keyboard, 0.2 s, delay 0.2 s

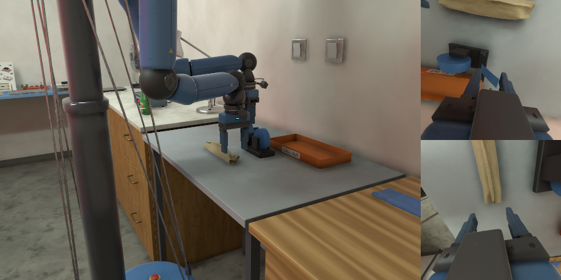R 74 358 1123, 0 100 0, 90 0 43, 66. L 141 310 1330, 2 100 -3, -40 4 91, 42. Base. Camera 426, -1 28 96, 100 2 0

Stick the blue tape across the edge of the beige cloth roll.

L> x40
